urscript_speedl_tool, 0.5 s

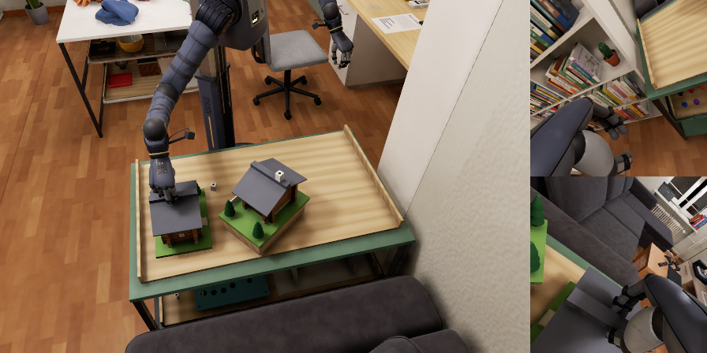R -303 946 777, 0 100 0, 20 0 -98, 16, tips 14 30 124, 24 61 126, 6 61 125, -10 42 56, -22 42 51. L 327 927 1528, 0 100 0, -57 0 82, 24, tips 15 -27 124, 24 -66 125, 6 -66 125, -10 -40 66, -21 -39 60. Base. Camera 1144, 0 74 67, 100 1 0

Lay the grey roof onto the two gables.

speedl(in_tool([0.002, 0.001, 0.018, -0.01, 0.03, 0.03]), a=5) # right
rq_move(251) # right
set_thumb([0.000, 0.000, 0.000]) # right
set_index([0.000, 0.000, 0.000]) # right
set_middle([0.000, 0.000, 0.000]) # right
set_ring([0.000, 0.000, 0.000]) # right
set_little([0.000, 0.000, 0.000]) # right
speedl(in_tool([0.000, 0.000, 0.000, 0.00, 0.00, 0.00]), a=5) # left
rq_move(191) # left
set_thumb([0.000, 0.000, 0.000]) # left
set_index([0.000, 0.000, 0.000]) # left
set_middle([0.000, 0.000, 0.000]) # left
set_ring([0.000, 0.000, 0.000]) # left
set_little([0.000, 0.000, 0.000]) # left
set_base([0.000, 0.000, 0.000])
